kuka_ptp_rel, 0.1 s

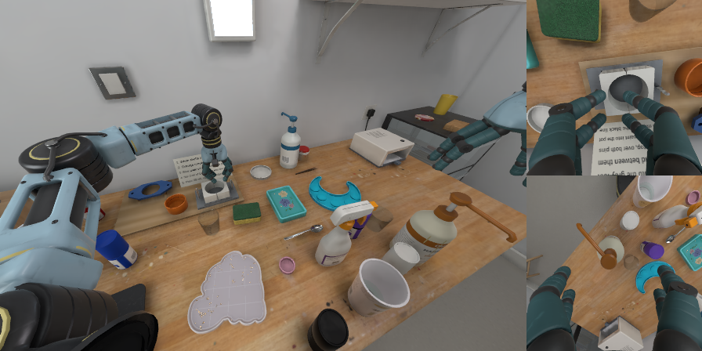R joints 121 31 -99 58 -71 111 118, 549 -245 311, 0 0 -100, 0 100 0, 112, tips 18 -66 131, 19 66 131, -19 66 131, -19 -66 131. L joints 103 59 -103 80 -83 89 148, 532 379 102, 1 0 -100, -61 79 -1, 21, tips 18 19 131, 19 -19 131, -19 -19 131, -19 19 131. Torso joints 552. Base. Head 23 39. Camera 133 34 513, 71 30 -63, 39 -92 0

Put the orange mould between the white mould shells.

R: PTP_REL {A1 -0.03, A2 -0.03, A3 -0.01, A4 -0.08, A5 -0.01, A6 -0.01, A7 -0.06}
L: PTP_REL {A1 1.06, A2 2.74, A3 0.72, A4 2.03, A5 -0.27, A6 1.68, A7 -7.27}
L: GRIP(21.1)
